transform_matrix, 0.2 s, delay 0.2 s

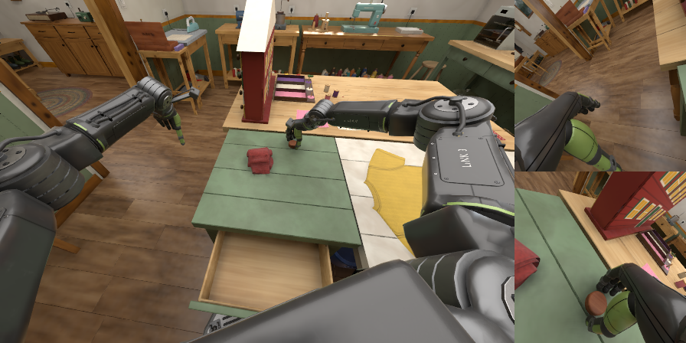R 621 -358 820, -1 0 -100, 100 5 -1, 49, tips 15 15 124, 21 78 125, 4 79 126, -12 81 122, -27 78 109. L 708 97 908, -1 -1 -100, -98 -18 1, 96, tips 15 12 123, 21 -104 125, 4 -106 125, -13 -107 122, -28 -104 102. Base. Head -18 49. Camera 99 -26 1309, 63 -20 -75, -30 -95 0
right matrix: -0.049 0.999 -0.009 0.621 0.999 0.049 -0.003 -0.358 -0.003 -0.009 -1.000 0.820; gripper: 0.049; thumb: 0.015 0.015 0.124; index: 0.021 0.078 0.125; middle: 0.004 0.079 0.126; ring: -0.012 0.081 0.122; little: -0.027 0.078 0.109
left matrix: 0.183 -0.983 -0.013 0.708 -0.983 -0.183 -0.007 0.097 0.005 0.014 -1.000 0.908; gripper: 0.096; thumb: 0.015 0.012 0.123; index: 0.021 -0.104 0.125; middle: 0.004 -0.106 0.125; ring: -0.013 -0.107 0.122; little: -0.028 -0.104 0.102
base: 0.000 0.000 0.000
head: -0.307 0.850

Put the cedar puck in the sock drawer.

right matrix: -0.049 0.999 -0.007 0.621 0.999 0.049 -0.003 -0.358 -0.003 -0.007 -1.000 0.816; gripper: 0.022; thumb: 0.015 0.019 0.124; index: 0.021 0.071 0.125; middle: 0.004 0.072 0.125; ring: -0.012 0.067 0.122; little: -0.028 0.069 0.109
left matrix: 0.182 -0.983 -0.013 0.708 -0.983 -0.182 -0.008 0.097 0.005 0.014 -1.000 0.908; thumb: 0.015 0.012 0.124; index: 0.021 -0.106 0.124; ring: -0.013 -0.107 0.121; little: -0.028 -0.105 0.102
